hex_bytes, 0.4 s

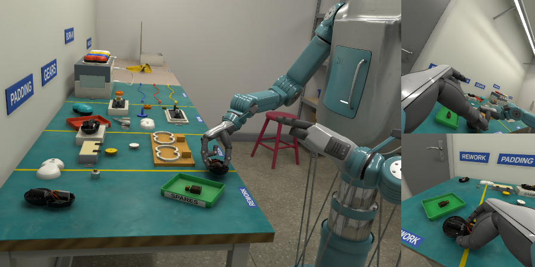R 80 401 966, 10 80 -59, -99 0 -17, 24, tips 15 19 124, 15 71 125, 6 44 66. L 242 220 754, -25 16 95, 89 41 17, 72, tips 15 12 123, 16 -105 124, 6 -44 74. Base. Camera 431, 3 31 95, 100 -9 0

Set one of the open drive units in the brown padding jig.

9AE7FD5C5800800800E928008008008047F27FF80080D7F580080080080080080040B800800800800800800800800800800800800
